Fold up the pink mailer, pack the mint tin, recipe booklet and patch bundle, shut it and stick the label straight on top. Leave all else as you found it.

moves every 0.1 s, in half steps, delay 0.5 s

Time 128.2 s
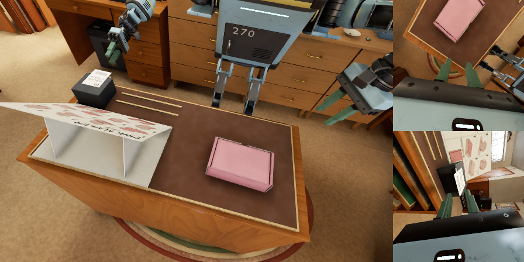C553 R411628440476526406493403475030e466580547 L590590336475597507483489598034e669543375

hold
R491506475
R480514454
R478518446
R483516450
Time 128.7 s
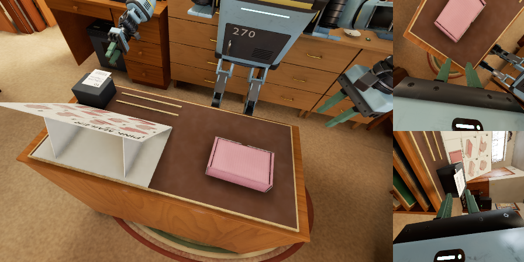C553 R412628439476526407493403475030e466580546 L591590335475597507483489598034e669543374

R488514453
R490512457
R492508473
hold
hold
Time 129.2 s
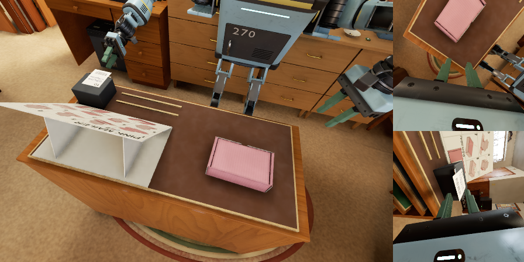C553 R408630431476526406493403475030e461584541 L591590335475597507483488598034e669543374

R500500502500500500470
hold
hold
hold
hold
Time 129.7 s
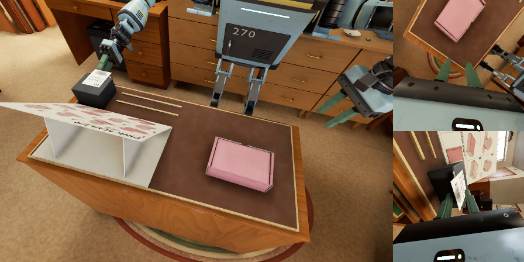C553 R406632422476526406493403475030e455588535 L591590335475597507483488598034e669543374

hold
hold
hold
hold
hold
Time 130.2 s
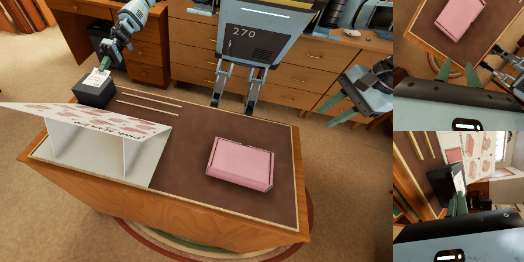C553 R406631422476525406494403476000e455588535 L591590335475597507483488598034e669543374

L498498500
hold
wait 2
R498498502510500499500
R501486504516500496500
R501470508516500496500
